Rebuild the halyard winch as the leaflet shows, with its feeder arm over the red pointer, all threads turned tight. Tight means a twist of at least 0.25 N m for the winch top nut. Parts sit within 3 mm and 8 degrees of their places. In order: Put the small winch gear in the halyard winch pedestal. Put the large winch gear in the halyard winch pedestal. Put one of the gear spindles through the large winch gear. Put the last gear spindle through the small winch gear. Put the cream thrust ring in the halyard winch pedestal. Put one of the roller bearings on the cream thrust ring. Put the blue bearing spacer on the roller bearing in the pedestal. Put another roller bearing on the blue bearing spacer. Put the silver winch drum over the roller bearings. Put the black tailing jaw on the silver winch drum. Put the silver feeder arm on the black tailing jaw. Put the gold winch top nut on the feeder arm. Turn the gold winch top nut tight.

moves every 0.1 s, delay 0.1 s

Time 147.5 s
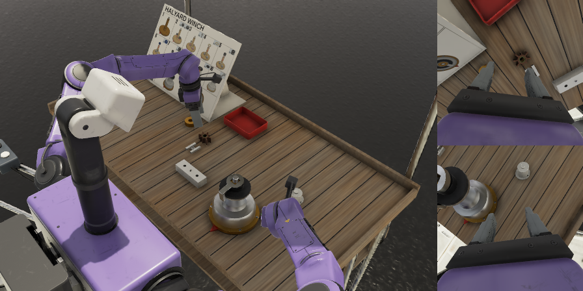C542 R543745450506577563600500491063e543668338 L482753572509600499500499400066e412686520

L484517529502498510500
L492515515
L497508506501500503500
R500500500 L499502502
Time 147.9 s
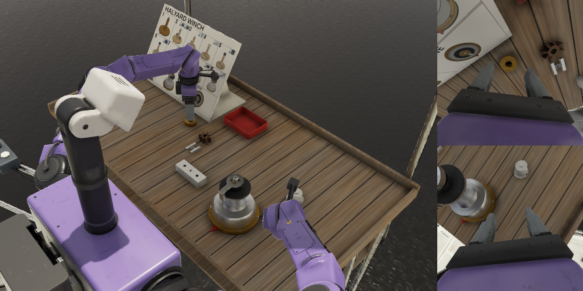C542 R543745450506578563600500491063e543668338 L477758580500600500501500400066e419689520

hold
hold
hold
L500507500
L500513500
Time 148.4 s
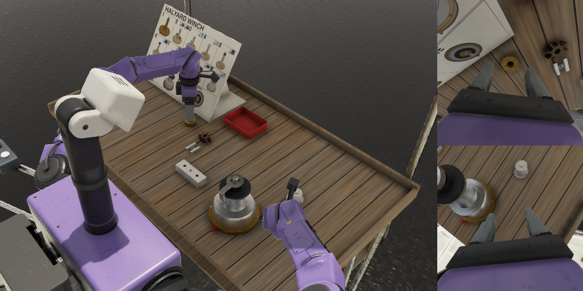C542 R543745450506578563600500491063e543668339 L477758580500600500501500400066e420690520

L500521499
L500523500
L500522500
L500518500
